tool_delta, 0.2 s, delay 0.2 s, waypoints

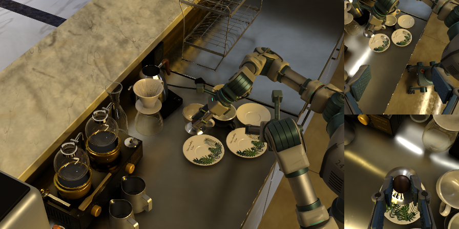R 109 1241 1249, -62 79 -2, -1 2 100, 28. L 279 969 943, 5 68 73, 100 1 -8, 96. Base. Camera 2286, 1 70 72, 100 -2 0

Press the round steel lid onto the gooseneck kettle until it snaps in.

R526592476494500506472 L500500500500500500500 B500500500
